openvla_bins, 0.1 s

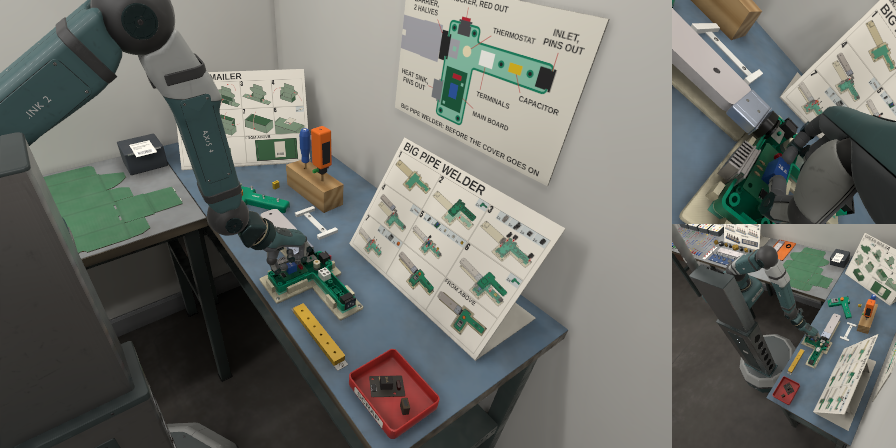R -98 101 978, 7 81 59, 84 -37 40, 9, tips 18 30 107, 18 63 108, 7 45 62. Base. Camera 1520, 1 -79 -61

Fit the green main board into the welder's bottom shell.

127 130 129 128 128 128 0 128 128 128 128 128 128 128 128 128 128 128 128
